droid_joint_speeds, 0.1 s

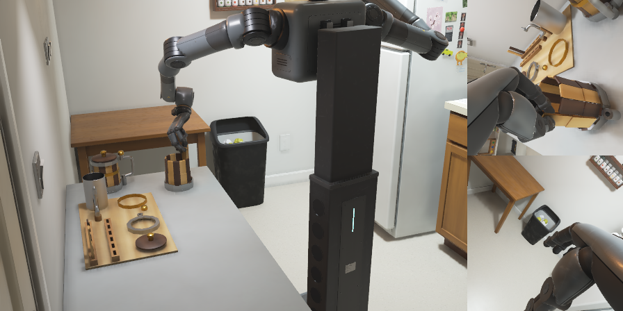R joints -29 61 57 134 80 -89 13, 373 -477 1343, 0 0 -100, 100 0 0, 96, tips 17 -13 122, 29 106 123, 6 107 125, -18 107 121. L joints 57 54 -90 63 -98 96 -50, 429 350 964, -39 -17 -90, 43 -90 -1, 0, tips 17 -38 123, 24 -55 124, 6 -54 125, -14 -43 57. Torso joints 893. Base. Camera -1295 1072 1603, 82 -45 -34, -49 -87 -3

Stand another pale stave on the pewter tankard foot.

[0.00, -0.01, 0.01, 0.01, 0.00, 0.00, 0.00, 0.00, 0.000, 0.000, 0.000, 0.000, 0.000, 0.000, 0.000, 0.000, 0.000, 0.000, 0.000, 0.000, -0.03, -0.04, -0.01, -0.06, -0.01, -0.04, -0.01, 1.00, 0.000, 0.000, 0.000, 0.000, 0.000, 0.000, 0.000, 0.000, 0.000, 0.000, 0.000, 0.000, 0.000, 0.000, 0.000, 0.00]
